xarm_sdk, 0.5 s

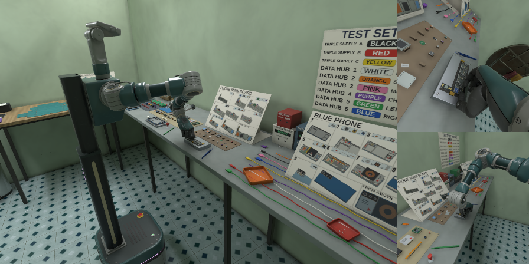R 419 -187 23, 1 -5 -100, -10 -99 5, 6, tips 17 32 106, 18 63 108, 6 43 74, -10 41 65, -21 40 58. Base. Camera -192 -1189 565, 51 76 -39, 82 -58 -5
arm.set_servo_cartesian([419.2, -187.2, 23.1, 177.4, -0.8, -5.7])
arm.set_gripper_position(55)
arm.move_thumb(17.5, 32.1, 105.9)
arm.move_index(17.7, 63.1, 108.1)
arm.move_middle(6.1, 43.5, 73.6)
arm.move_ring(-9.6, 41.1, 64.6)
arm.move_little(-21.2, 39.7, 58.4)
base.move(0.0, 0.0, 0.0)

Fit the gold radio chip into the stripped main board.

arm.set_servo_cartesian([416.6, -186.6, 30.3, 177.4, -0.8, -5.7])
arm.set_gripper_position(58)
arm.move_thumb(17.6, 32.4, 106.0)
arm.move_index(17.4, 63.1, 108.0)
arm.move_middle(5.8, 43.6, 74.1)
arm.move_ring(-9.6, 40.2, 65.4)
arm.move_little(-21.2, 38.6, 59.2)
base.move(0.0, -0.1, 0.0)
